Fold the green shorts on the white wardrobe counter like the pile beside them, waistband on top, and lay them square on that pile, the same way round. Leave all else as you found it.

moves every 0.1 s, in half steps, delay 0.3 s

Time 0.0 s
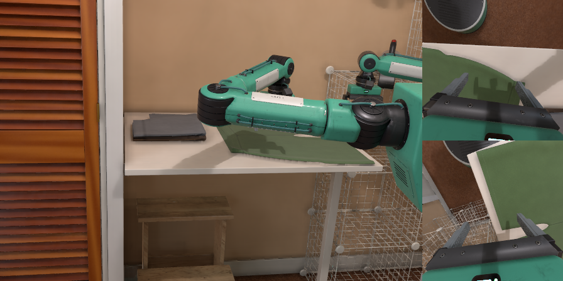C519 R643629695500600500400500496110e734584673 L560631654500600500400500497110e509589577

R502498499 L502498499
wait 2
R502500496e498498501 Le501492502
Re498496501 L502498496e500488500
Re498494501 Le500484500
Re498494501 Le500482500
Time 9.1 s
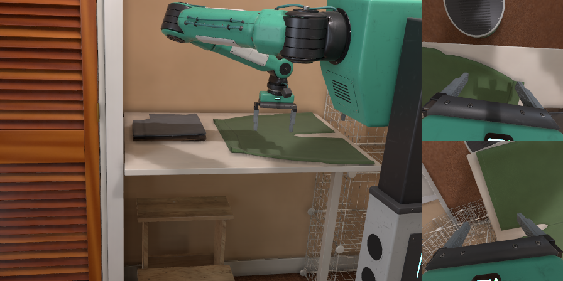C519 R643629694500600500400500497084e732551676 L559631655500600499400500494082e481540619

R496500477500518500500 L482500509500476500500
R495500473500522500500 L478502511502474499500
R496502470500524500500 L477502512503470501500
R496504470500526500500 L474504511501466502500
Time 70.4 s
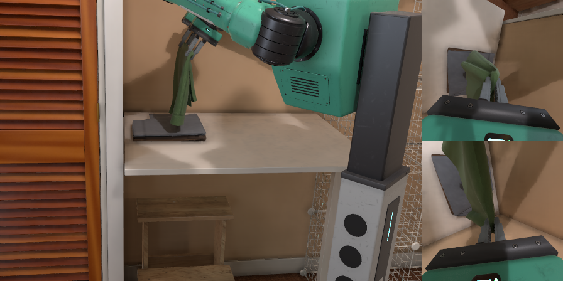C519 R471579746447585491417447485009e592547739 L480579693447584490417446485009e473512615

R449496493498500508500 L449498493500500507497
R451498492500502507500 L451498492500500507497
R454498493500502507500 L454498493500500507497
R458498492500500507497 L458500492499500505497
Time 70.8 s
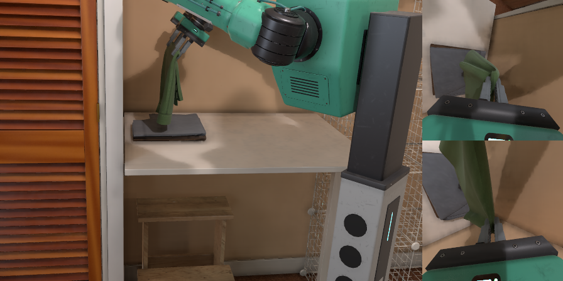C519 R459579745443582489420442486009e582548736 L469579692443582490420442486009e471512612

R461498493500500507500 L461500493499500505497
R464500494501500506500 L464500494500500507497
R468500493501500506500e464496479 L468500493500500507500e500500500
R473500493500500507500 L473500493499500505500
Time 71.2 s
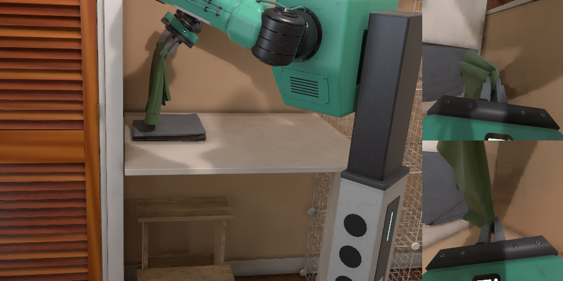C519 R449579744439579489423438486008e574549731 L459580692440579489422439486009e469513610

R475498494 L475498494
R479500496500502504500 L478500494500500504500
R481498495 L480500493500500504500
R485500495499500503500 L484500493499500503500
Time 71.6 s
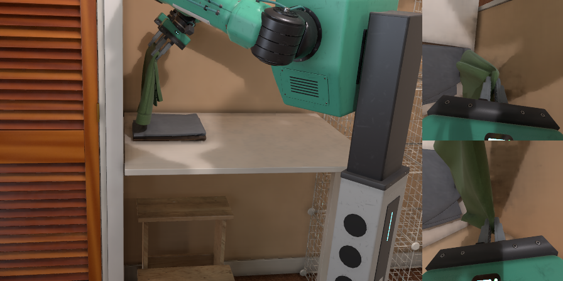C519 R443580743437576488425435486008e568549728 L452580691437577488425436487009e468513609

R488498495499500503500 L487498494499500503500
R490498494 L489498497
R493496497 L493498497499500503500
R495496496499500503500 L495498496
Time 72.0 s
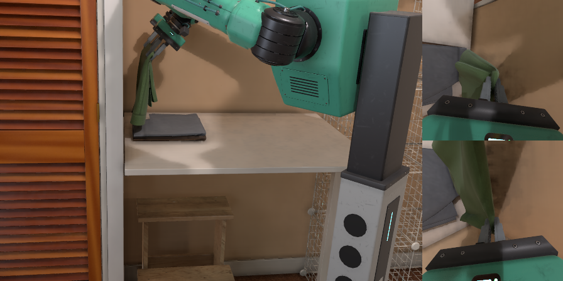C519 R439581743435575488426434487008e565549725 L448581691435575488426434487009e467513608

hold
hold
hold
hold
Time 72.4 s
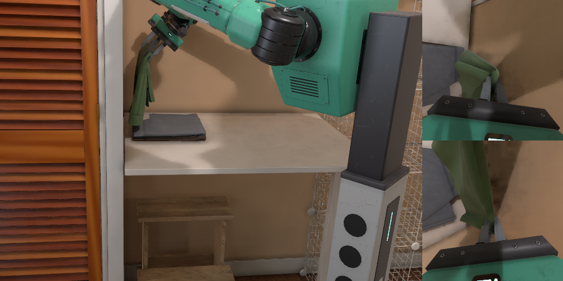C519 R437581743434574488427433487008e564549724 L446581691434574488427433487009e467513608

hold
R501496495 L499496494
hold
hold
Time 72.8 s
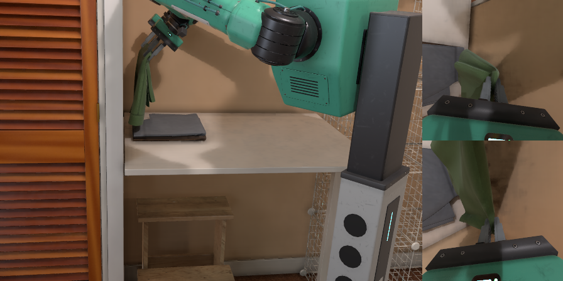C519 R437581743434574488427433487008e564549724 L447581690434574488427433487009e467513608

hold
hold
hold
hold
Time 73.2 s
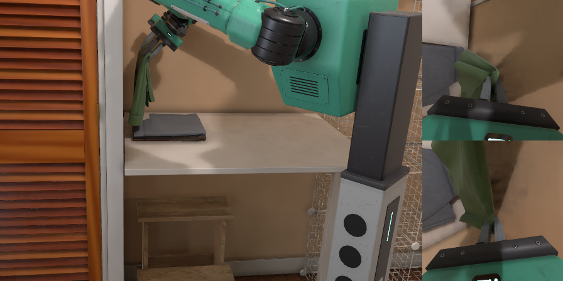C519 R437581743434574488427433487008e563549724 L446581690434574488427433487009e467513608

hold
hold
hold
hold
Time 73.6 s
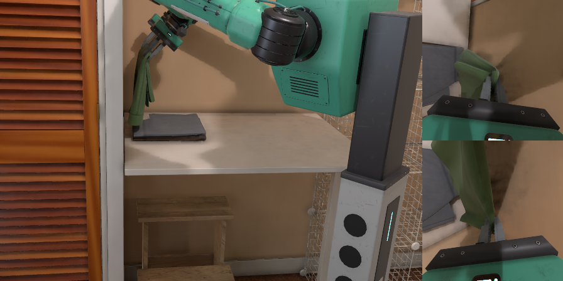C519 R437581743434574488427433487008e563549724 L446581690434574488427433487009e467513608

R500496496 L498498497
R495496496501500502500 L495498496
R490496494 L488498495499500503500
R485496495 L483498494
R481498495499502503500 L480500493500500504500
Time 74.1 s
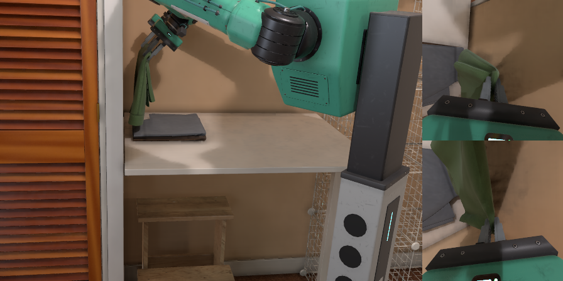C519 R436581743434574488427433487008e563549724 L446581690434574488427433487009e467513608

R479498492500502504500 L480500493
R482500492500500504500 L483500494499500503500
R485502495500500504500 L483502494499500503500
R488508495 L485508495500500504500
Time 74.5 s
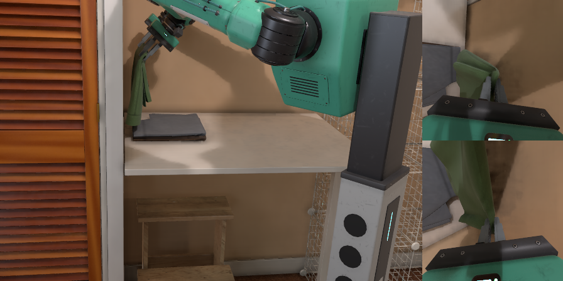C519 R432581742433573488428432487008e558549720 L441581690433573488428431487009e466514607

R490512494499500503500 L488512495
R492512495 L492514495499500503500
R497512495502502503500 L494512494
R499508494 L498510497e505506509
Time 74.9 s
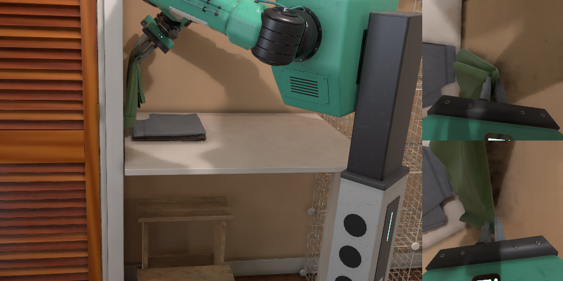C519 R428582741432572488429431487008e554549717 L438583689431571488430430487009e465516607

R502504496 L501506497501500502500e505504509
R502498496498500501500
L502498496500500500497
hold
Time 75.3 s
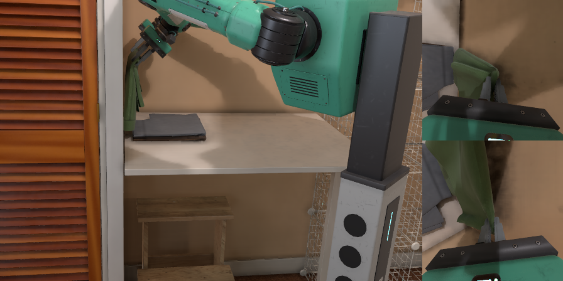C519 R427586741431571489430430487008e554551716 L436586689431571488430430487009e465516607

R505498497
hold
hold
hold
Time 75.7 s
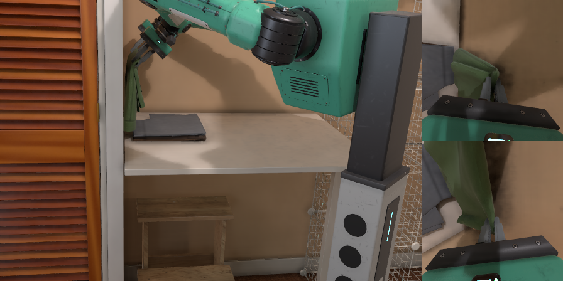C519 R427586741430571488430429488008e554551716 L436587689431571488430430487009e465516607

hold
hold
hold
hold
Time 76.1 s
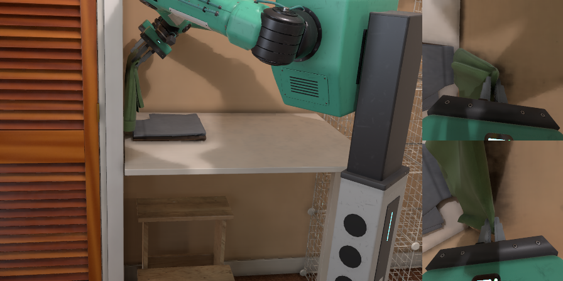C519 R427586741430571488430429488008e554551716 L436587689431571488430430487009e465516607

hold
hold
hold
hold
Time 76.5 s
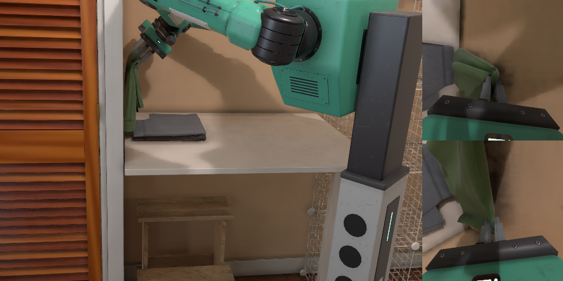C519 R427586741430571488430429488008e554551716 L436587689431571488430430487009e465516607

hold
hold
hold
hold
hold
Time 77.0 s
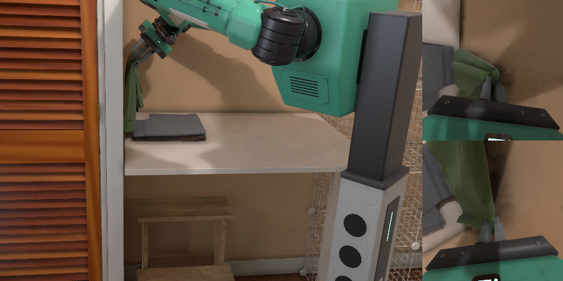C519 R427586741430571488430429488008e554551716 L436587689431571488430430487009e465516607

hold
hold
hold
hold
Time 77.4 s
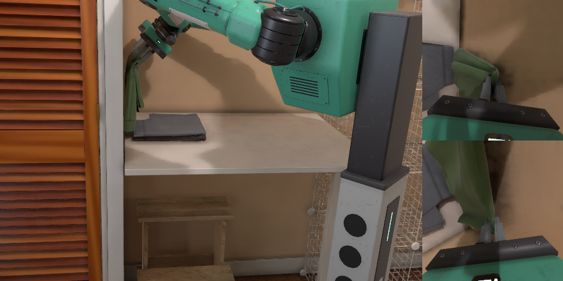C519 R427586741430571488430429488008e554551716 L436587689431571488430430487009e465516607

R505498497 L501500497
R505502497 L501502497
R503508498 L502506496
R502510496 L503512498
R504514495 L501516497
R505518497 L501518497499500503500
